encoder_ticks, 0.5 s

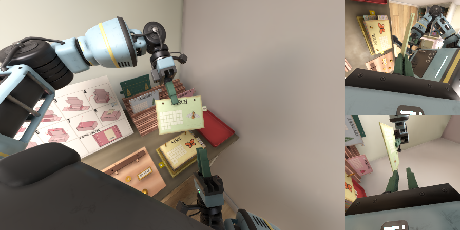R joints 66 29 -98 120 -96 -72 16, 379 6 179, 70 41 58, -51 -28 81, 22. L joints 129 40 -93 84 -37 90 -4, 481 136 264, -48 -54 -69, -57 -41 71, 3. Torso joints 373. Base. Head 22 47. Camera 200 30 515, 63 25 -73, 37 -93 0
2802,2374,937,3417,959,1225,2226,22,3511,2500,991,3008,1623,3078,2003,3,373,0,0,2048,2297,2583

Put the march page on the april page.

2828,2353,964,3408,1004,1248,2218,22,3466,2452,999,2998,1697,3062,1981,0,374,0,0,2048,2296,2582
